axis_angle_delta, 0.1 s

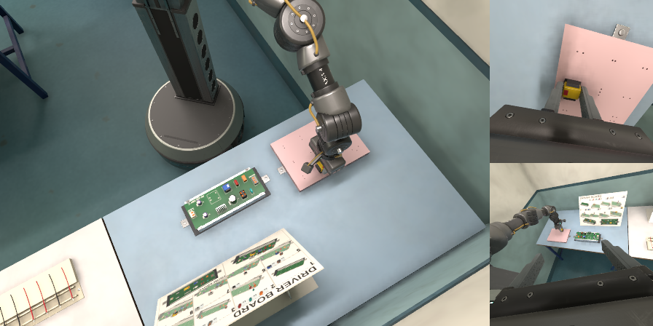R 334 48 613, 28 78 -56, 92 -39 -9, 110. L 390 696 42, 0 0 -100, -72 -69 0, 32. Camera 787 626 1037, -33 -16 -93, -26 96 -7

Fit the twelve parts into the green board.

right position: 0.0 0.0 0.0; rotation: 0.12 -0.16 -0.98 0.1
left position: 0.0 0.0 0.0; gripper: 2.2
